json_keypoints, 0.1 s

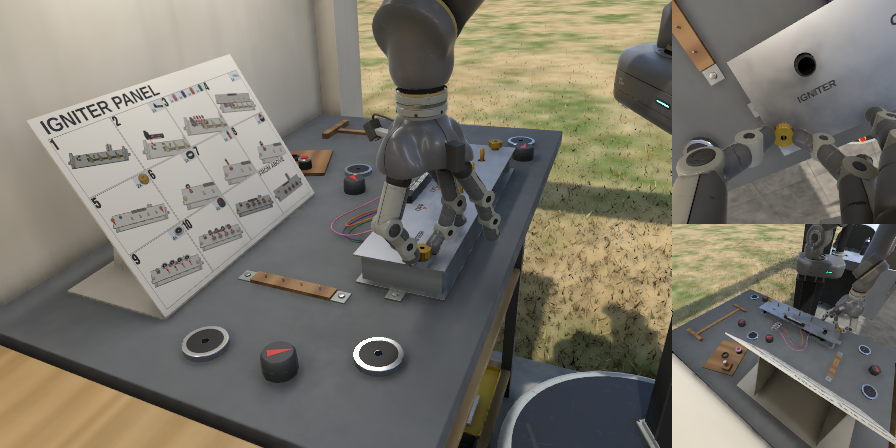R 479 174 73, -1 0 -100, -81 -59 1, 16, tips 0 -21 175, 30 94 176, 0 18 177, -30 96 176. Base. Camera 538 795 428, 8 -89 -46, -100 -5 -8
{"arm": {"points": [480.3, 173.4, 192.6, 494.0, 184.3, 72.6, 464.7, 162.9, 72.7], "thumb": [0.0, -21.4, 175.1], "index": [30.3, 94.5, 176.1], "middle": [0.0, 18.1, 176.9], "ring": [-30.3, 95.8, 175.6]}, "base": [0.0, 0.0, 0.000]}

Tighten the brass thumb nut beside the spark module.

{"arm": {"points": [480.1, 174.0, 192.6, 489.9, 175.6, 72.5, 468.9, 172.2, 72.6], "thumb": [0.0, 4.1, 163.3], "index": [30.3, 95.2, 175.5], "middle": [0.0, -20.4, 156.1], "ring": [-30.3, 95.4, 175.7]}}
